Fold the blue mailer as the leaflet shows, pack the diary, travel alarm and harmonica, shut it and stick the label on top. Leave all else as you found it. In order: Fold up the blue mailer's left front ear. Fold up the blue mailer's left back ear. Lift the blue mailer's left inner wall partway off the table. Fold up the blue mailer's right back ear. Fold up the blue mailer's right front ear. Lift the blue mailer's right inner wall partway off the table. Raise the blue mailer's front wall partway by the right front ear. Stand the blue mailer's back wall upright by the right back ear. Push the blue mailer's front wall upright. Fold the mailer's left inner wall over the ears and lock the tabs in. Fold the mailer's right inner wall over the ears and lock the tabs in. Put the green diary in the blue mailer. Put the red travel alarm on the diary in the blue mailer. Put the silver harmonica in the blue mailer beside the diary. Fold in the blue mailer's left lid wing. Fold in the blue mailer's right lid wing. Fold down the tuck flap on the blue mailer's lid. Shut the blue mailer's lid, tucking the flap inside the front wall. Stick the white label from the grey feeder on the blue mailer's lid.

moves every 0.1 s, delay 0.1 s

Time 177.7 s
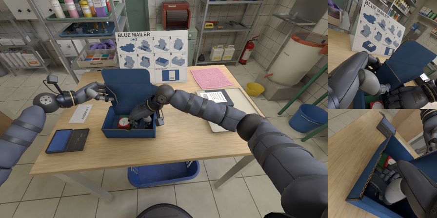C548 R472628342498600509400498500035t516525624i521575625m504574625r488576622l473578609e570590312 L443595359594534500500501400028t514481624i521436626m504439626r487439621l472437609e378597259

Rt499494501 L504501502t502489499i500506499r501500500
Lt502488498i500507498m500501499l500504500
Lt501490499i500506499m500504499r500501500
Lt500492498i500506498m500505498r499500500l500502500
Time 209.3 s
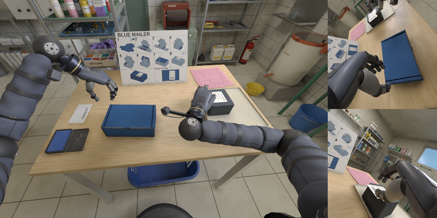C548 R538600359532564570533423555024t515528625i524566626m507566625r490540566l479539560e595593298 L437593351492600498405492471041t515481624i521425625m504425625r488425621l472423609e387581287

R502525501511509488500e482527488
R502517501508507491500e487519491
R501508500
R501502500
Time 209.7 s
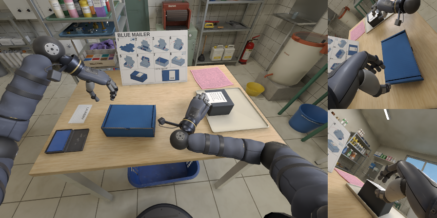C548 R539609360549547573526412540024t515528625i524566626m507566625r490540566l479539560e588604293 L437593351492600498405492471041t515481624i521425625m504425625r488425621l472423609e387581286

hold
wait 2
R500500500501500500500
R500499500
L500500501
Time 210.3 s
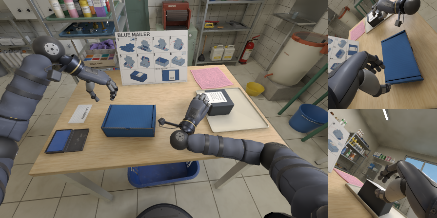C548 R539609360549547574526412539024t515528625i524566626m507566625r490540566l479539560e587605293 L437593351492600498405492471041t515481624i521425625m504425625r488425621l472423609e387581286

hold
hold
hold
R505504506e502504495
R509508512e503508490
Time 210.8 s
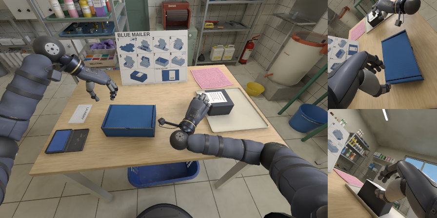C548 R539609360549547574526412539024t515528625i524566626m507566625r490540566l479539560e587605293 L437593351492600498405492471041t515481624i521425625m504425625r488425621l472423609e388581287

R512508515e503509488
R512505515e502508490
R510503515e501508491
R509501514e500507492
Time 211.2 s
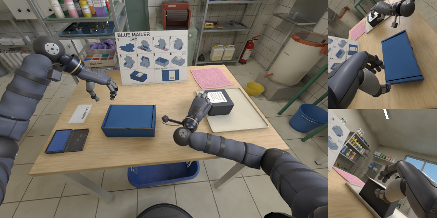C548 R544612366549547574526412539024t515528625i524566626m507566625r490540566l479539560e588608289 L437593351492600498405492471041t515481624i521425625m504425625r488425621l472423609e387581287

R508500511e501503496
R507500509e502499499
R504500506500500500500
hold
